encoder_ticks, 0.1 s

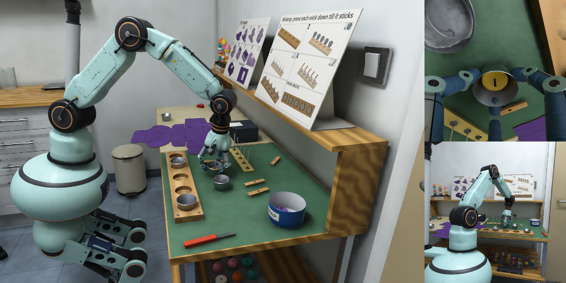R joints 24 29 92 13 57 -151, 447 -175 35, -9 15 -98, -49 85 18, 48, tips 0 -31 146, 28 16 146, -29 16 146. Torso joints 152. Base. Camera 249 -1064 503, 19 91 -38, 98 -21 -1
2319,2377,3099,2191,2701,329,48,0,-31,146,28,16,146,-29,16,146,152,0,0,2048

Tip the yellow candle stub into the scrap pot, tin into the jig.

2318,2355,3092,2168,2709,350,33,0,-24,144,17,10,142,-18,11,143,152,0,0,2048
